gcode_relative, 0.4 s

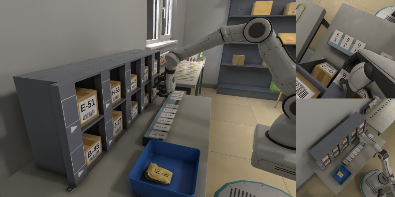R 800 -113 103, 84 -9 -54, -54 -28 -79, 32, tips 22 42 175, 34 95 178, 9 95 178, -14 57 93, -31 56 84. Base. Camera 248 925 485, 48 -80 -36, -85 -52 1

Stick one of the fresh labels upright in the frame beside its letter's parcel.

G91 G1 X-3.7 Y-0.7 Z-0.1 A0.1 B-0.1 C-0.3 S49.5
M100 (thumb) -0.1 -3.2 0.2
M100 (index) 0.0 0.1 1.0
